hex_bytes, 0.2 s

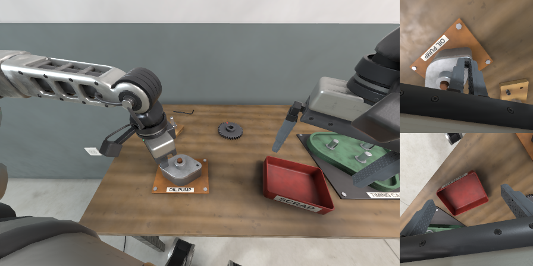R 195 193 135, 0 100 0, -83 -1 55, 110. L -101 320 217, 0 100 0, -59 0 81, 9. Base. Head 19 44. Camera 1210, 0 70 72, 100 0 0

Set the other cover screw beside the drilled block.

8008008008008008000008008008007F97FE25BFFF800800800800800
